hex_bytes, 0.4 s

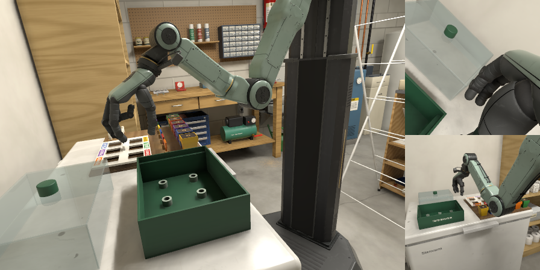R -193 159 569, 0 100 -1, -88 0 -48, 58, tips 20 13 149, 30 88 150, 8 91 150, -14 48 80. Base. Camera 297, -2 30 95, 100 8 0

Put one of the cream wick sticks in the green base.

33A85489F8097FE940C1C7FF8AA801800796801800776800800800800800800800
